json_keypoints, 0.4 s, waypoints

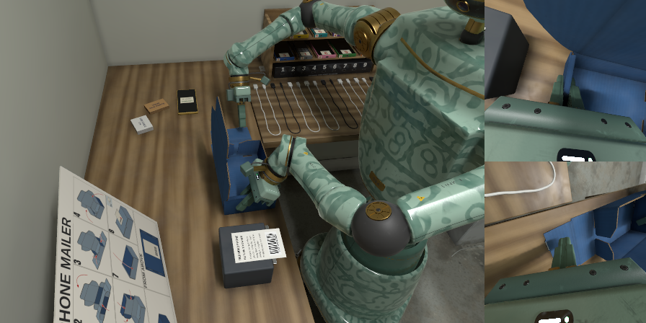R 380 -397 40, 10 51 -85, 15 84 52, 0. L 502 -91 36, 55 -10 -83, -18 -98 1, 9. Base. Camera 717 423 766, -27 -65 -71, -93 36 3
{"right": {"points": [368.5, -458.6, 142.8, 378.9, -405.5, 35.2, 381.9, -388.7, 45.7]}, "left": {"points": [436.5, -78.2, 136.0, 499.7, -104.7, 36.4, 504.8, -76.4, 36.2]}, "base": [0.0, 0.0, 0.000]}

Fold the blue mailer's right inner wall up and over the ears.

{"right": {"points": [356.5, -502.9, 128.4, 365.5, -449.8, 20.7, 368.4, -433.0, 31.1]}, "left": {"points": [438.3, -71.4, 134.7, 500.3, -100.9, 35.6, 504.6, -77.0, 34.1]}, "base": [0.0, -0.1, 0.000]}
